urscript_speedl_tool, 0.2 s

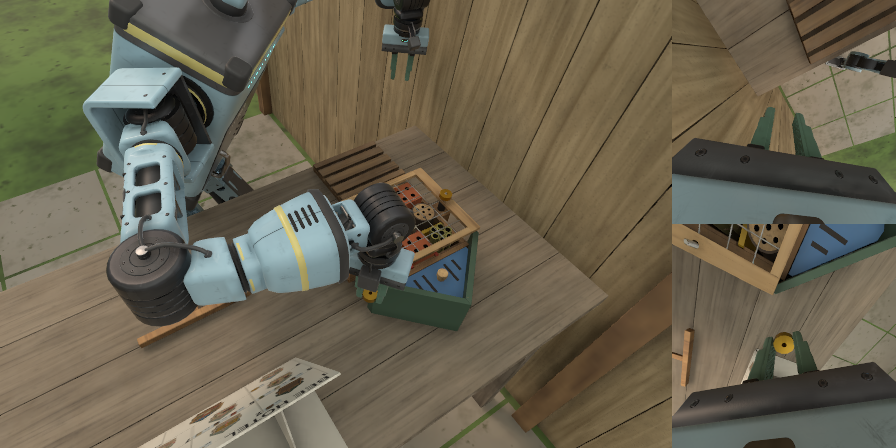R 78 677 398, 0 100 0, 94 0 -34, 25. L 187 650 1049, 1 100 0, -99 1 14, 26. Base. Camera 1651, 2 77 63, 100 -2 0

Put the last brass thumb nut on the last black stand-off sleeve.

speedl(in_tool([0.059, -0.055, -0.033, 0.03, -0.03, -0.72]), a=5) # right
rq_move(214) # right
speedl(in_tool([0.000, 0.000, 0.000, 0.00, 0.00, 0.00]), a=5) # left
rq_move(194) # left
set_base([0.000, 0.000, 0.00])
